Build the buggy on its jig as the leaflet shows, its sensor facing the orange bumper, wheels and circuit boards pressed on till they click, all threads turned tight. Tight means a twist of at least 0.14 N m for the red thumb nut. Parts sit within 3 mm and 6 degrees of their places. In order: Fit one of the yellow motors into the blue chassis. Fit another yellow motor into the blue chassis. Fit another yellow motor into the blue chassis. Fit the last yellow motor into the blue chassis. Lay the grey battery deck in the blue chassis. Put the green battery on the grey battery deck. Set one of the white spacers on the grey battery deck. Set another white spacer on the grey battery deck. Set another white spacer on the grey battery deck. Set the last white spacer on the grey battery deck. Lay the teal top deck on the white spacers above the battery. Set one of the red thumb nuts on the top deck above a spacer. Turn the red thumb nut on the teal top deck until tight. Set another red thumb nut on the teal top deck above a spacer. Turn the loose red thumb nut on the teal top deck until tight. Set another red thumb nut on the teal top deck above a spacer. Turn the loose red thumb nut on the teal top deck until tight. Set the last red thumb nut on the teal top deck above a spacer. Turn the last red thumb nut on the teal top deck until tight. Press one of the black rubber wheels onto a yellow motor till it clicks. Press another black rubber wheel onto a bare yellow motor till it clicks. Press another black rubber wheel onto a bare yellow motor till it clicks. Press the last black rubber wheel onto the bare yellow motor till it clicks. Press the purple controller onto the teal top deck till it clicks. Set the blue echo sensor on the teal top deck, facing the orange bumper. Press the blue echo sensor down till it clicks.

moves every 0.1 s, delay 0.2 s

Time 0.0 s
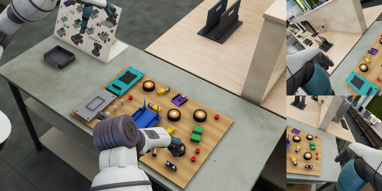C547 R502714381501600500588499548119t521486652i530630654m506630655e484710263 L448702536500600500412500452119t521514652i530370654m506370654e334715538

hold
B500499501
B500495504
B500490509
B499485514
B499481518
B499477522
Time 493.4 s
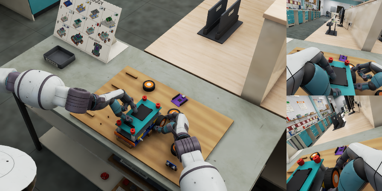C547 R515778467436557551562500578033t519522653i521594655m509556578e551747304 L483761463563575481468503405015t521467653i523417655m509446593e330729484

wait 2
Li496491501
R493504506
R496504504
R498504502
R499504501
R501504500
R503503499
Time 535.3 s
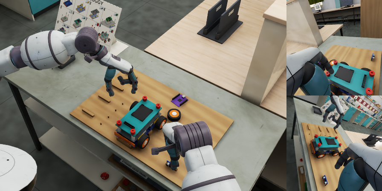C547 R518734398500600496486504599047t521512653i521605654m509554593e547720271 L478743479505595468401500486045t522486653i521397654m508446593e339721484

L561508505491499498500
L561507506492498498500
L559510505492498498500
L552516505493499497500e551513488
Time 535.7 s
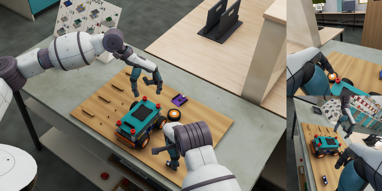C547 R518734398500600497486503599047t521512653i521605654m509554593e547719271 L503745481508589455401501484045t522486653i521397654m508446593e364724483

L543525504494499498500
L529537503496498498500
L517545502
L507549502499499499500e502525498
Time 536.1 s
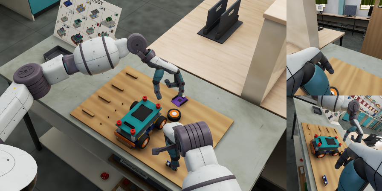C547 R518734398500600496486504599047t521512653i521605654m509554593e547719271 L525752482509583445401500483045t522486653i521397654m508446593e387730478

L502544501
L500532501
L499520501
L500508500
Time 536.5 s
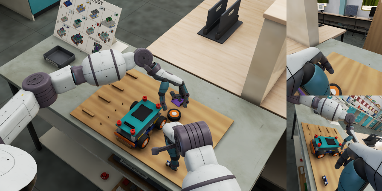C547 R518734398500600497486503599047t521512653i521605654m509554593e547719271 L530771482511582443402501482045t522486653i522397654m508446593e390740477

L500503500
L500500500
hold
L500501500
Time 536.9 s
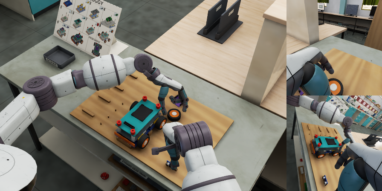C547 R518734398500600497486503599047t521512653i521605654m509554593e547719271 L530776482511582444402501482045t522486653i522397654m508446593e390744477

L500506501501500500500
L499511502
L499514501
L500514501
L500509500
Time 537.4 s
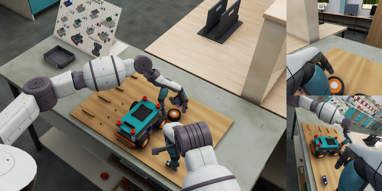C547 R518734398500600497486503599047t521512653i521605654m509554593e547719271 L530779483511582444402501482045t522486653i522397654m508446593e390745477

hold
L500499500
Lt500498500i500502500
Lt500494500i500506500
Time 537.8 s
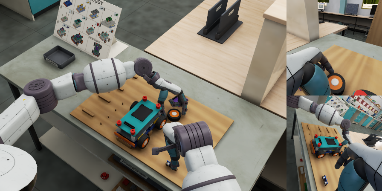C547 R518734398500600497486503599047t521512653i521605654m509554593e547719271 L530782483511582444402501482045t522486653i522397654m508446593e390747476

Lt500491500i500509500
Lt500489500i501510500
Lt500498500i500503500
Lt501486498i502515498m500500497
Lt502473494i504528494m500501496
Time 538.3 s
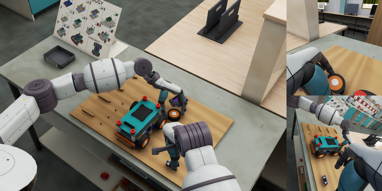C547 R518734398500600497486503599047t521512653i521605654m509554593e547719271 L530782483511582444402501482035t522480653i522404655m508446593e390747476

Lt503466492i505534492
Lm500500496
Lt503465492i505536491m500500496
Lt503465491m501500496
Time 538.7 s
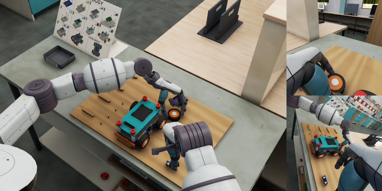C547 R518734398500600497486503599047t521512653i521605654m509554593e547719271 L530782483511582444402501482032t521478653i522405654m508446589e390747476

Lm501500496
hold
Lt504465491m500500496
hold
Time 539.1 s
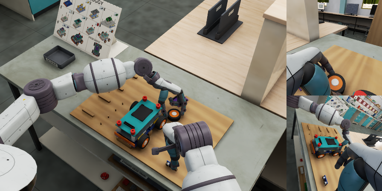C547 R518734398500600497486503599047t521512653i521605654m509554593e547719271 L530782483511582444402501482032t521478653i523405655m509446584e390747476

Lm500499497
hold
hold
Lm500499498
L500499499
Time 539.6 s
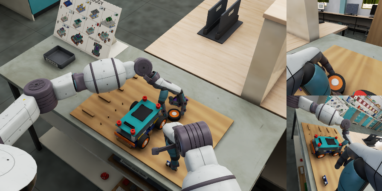C547 R518734398500600497486503599047t521512653i521605654m509554593e547719271 L530782483511582444402501482033t521478653i523405655m509445580e390747476

hold
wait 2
L500497501
L500492500e500493501
L500483500e501487502
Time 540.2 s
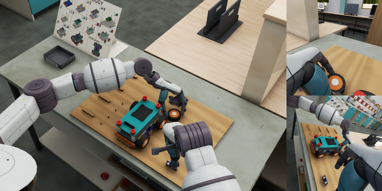C547 R518734398500600497486503599047t521512653i521605654m509554593e547719271 L530782483511582444402501482033t521478653i523405655m509444578e390747476

L500476500
L500469500
L500465500
L500464499
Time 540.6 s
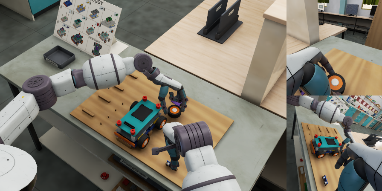C547 R518734398500600497486503599047t521512653i521605654m509554593e547720271 L530772483511582444402501482033t521478653i523405655m509444578e390741477

L500465499t505465491i504535491e503479500
L498466499501502499500
L494468499502505497500
R499501503500501500500 L488476497504509492500
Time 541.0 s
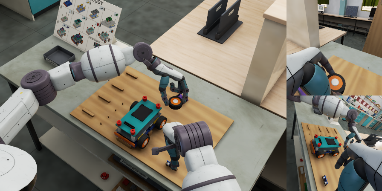C547 R518734398500600497486503599047t521512653i521605654m509554593e547719271 L530759483511582445402502482033t522478653i522405654m509444578e391736477

R497503508i500499500 L482482496507513488500
R493505515499503500500 L476490495509518484500
R491507521499504500500 L472496494510521482500e476521507
R489510527500505500500 L471501493510522481500e476523506
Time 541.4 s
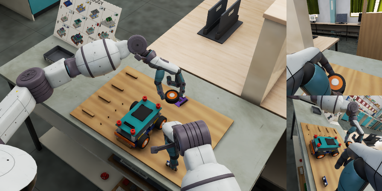C547 R517735401500600496489504599047t521512653i521604654m509554593e548719274 L523749481515586451402519502033t523478653i521405654m509444578e384736479

R488512530500506500500e504494526 L470501493510522481500
R487512530500506500500 L470500493510522481500
R486510531501506499500 L470500493510523481500
R486511531501506499500 L470502493510523481500
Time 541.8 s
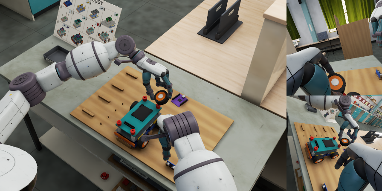C547 R513739411499600495496504600047t521512653i521604654m509554593e549718282 L512749479524588458413539532033t523478653i521405654m509444578e376743481

R487512531501505500500 L471502493511523482500
R488512531500505500500 L471502494511522482500
R488511530500506499500e499495532 L471501494510523482500t502465491e491515498
R486511531501506499500e498494532 L470502494510523481500e492512499
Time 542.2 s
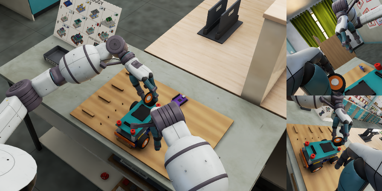C547 R507744424499600496504504600047t521512653i521604654m509554593e550717296 L500749476536586463442551563033t523478653i521405654m509444578e370753481

R486511531501506499500 L470502493511523481500
R487511531501506500500 L471502493511523482500
R487511531501506500500 L471502494511523482500
R487512531500506500500 L471502494511523482500
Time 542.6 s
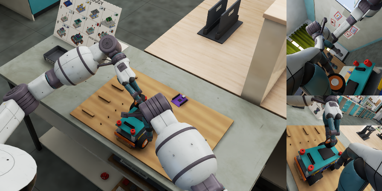C547 R501749439499600496514504599047t521512653i521604654m509554593e549715314 L487749473549579463485549586033t523478653i521405654m509444578e365760480

R487512531500506499500e493497534 L471502494511522482500e493505500
R487512530501505499500e492497533 L471502495511522482500
R487510530501505499500e492497531 L471502495511523482500
R487511528500505500500 L472502494511523482500
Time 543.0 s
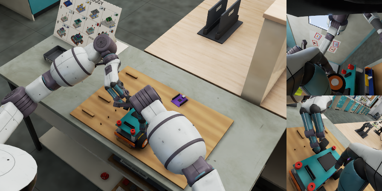C547 R496753451499600496521504598047t521512653i521604654m509554593e548715325 L477750471557571460520536591033t523478653i521405654m509444578e362763480

R489510526500505500500 L473504495511521483500t501465491
R492508520501504499500 L477512496509518486500e491507499
R494506512501503499500 L483523496507514489500e486504500
R497509505 L490538497504509494500e483504500
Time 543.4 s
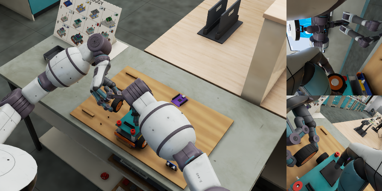C547 R491757462499600496528504596047t521512653i521604654m509554593e544715338 L465750469562562452553511584033t522478653i521405654m509444578e359765480

R499513501 L495548499502505497500e485512497
R500513500 L499547500
R501513500 L501538500
R501513500 L506528498501500501500
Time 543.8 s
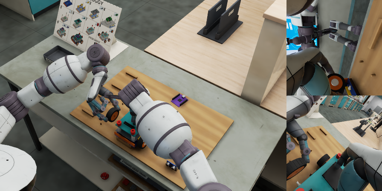C547 R490760464500600498530502595047t521512653i521603654m509554593e543716342 L461767467562559448563502577033t522478653i521405654m509444578e352769479

L509520495
Ri501502501 L508511496
hold
hold
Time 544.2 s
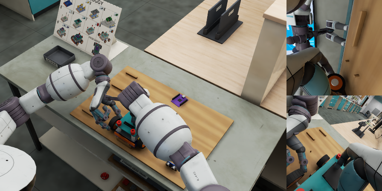C547 R490760465500600500530500595046t521512653i521602654m509554593e543717341 L463777466561560448563502577033t522478653i521405654m509444578e352775477

hold
Ri501503501
hold
L501502503
hold
L502502502
Ri501504501
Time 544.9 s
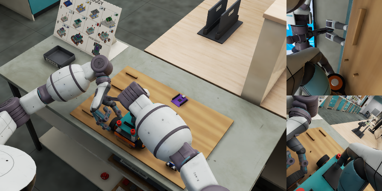C547 R490760464500600500530500595046t521512653i521603655m509554593e543717341 L464777466561560449563501577033t522478653i521405654m509444578e352775477

hold
hold
R501514500
R501515500
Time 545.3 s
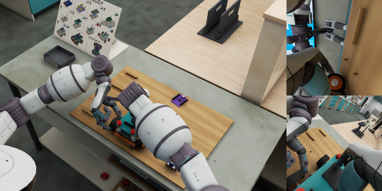C547 R490760464500600500530499595046t521512653i521603655m509554593e543717341 L464777466561560449563501577033t522478653i521405654m509444578e353775477

Ri501505500
R501516501
hold
R501516501
hold
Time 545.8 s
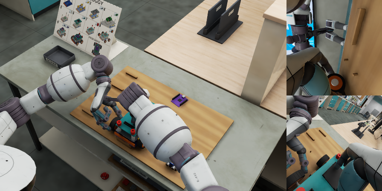C547 R490760464501600501530499595047t521512653i521603655m509554593e544717340 L464777466561560449563501577033t522478653i521405654m509444578e353775477

Ri501505499
hold
Ri502505500
hold
L499503504498499499500
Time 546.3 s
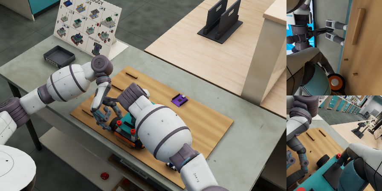C547 R490760464501600501530499595047t521512653i521604654m509554593e544717340 L464777466561560449563501577033t522478653i521405654m509444578e353775477

R501516501 L497504506497498497500e491502500
L498504506
hold
hold
Ri501504501 L501502502
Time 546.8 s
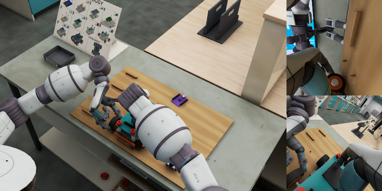C547 R490760464501600501530498595047t521512653i522604654m509554593e544717340 L463778467564557448562502578033t522478653i521405654m509444578e350776477

hold
hold
Ri500504501
L501503502
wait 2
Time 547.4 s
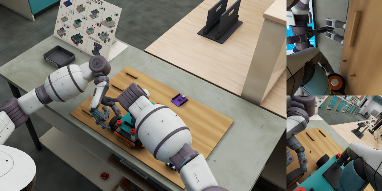C547 R490760464501600502530498595047t521512653i521604655m509554593e544717340 L463778467564557448562502578033t522478653i521405654m509444578e350776477

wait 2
Ri501503501 L502501502
L503501502
L504501501
L504502500
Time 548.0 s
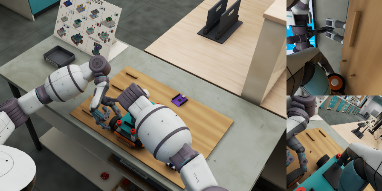C547 R490760464501600502530498595047t521512653i521604655m509554593e544717340 L463778467564557448562502578033t522478653i521405654m509444578e351776477

L505502499
L505502498
L506502498
Ri501503500 L505502499
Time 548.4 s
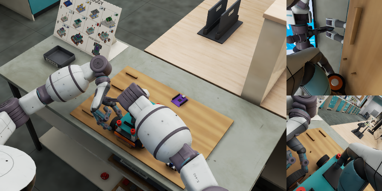C547 R490760464501600502530498595047t521512653i521604655m509554593e544717340 L464778466564557448562502578033t522478653i521405654m509444578e351776477

L505502499
L504502500
Ri501503500
L501502502
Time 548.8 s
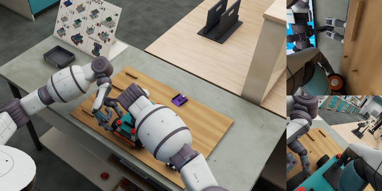C547 R490760464501600502530498595047t521512653i521604655m509554593e544717340 L466777465564557448562502578033t522478653i521405654m509444578e353777476

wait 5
L502503501
L505503499
L507502498
L507502498
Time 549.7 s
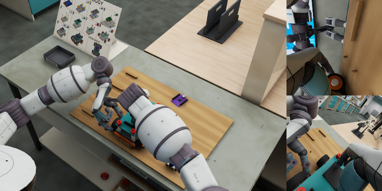C547 R490760464501600502530498595047t521512653i521604654m509554593e544717340 L466778465564557448562502578033t522478653i521405654m509444578e353777476

Ri502503500 L507502497t501465491
L508503497
Ri502503501 L509503497499500499500
L509503496
L509503496
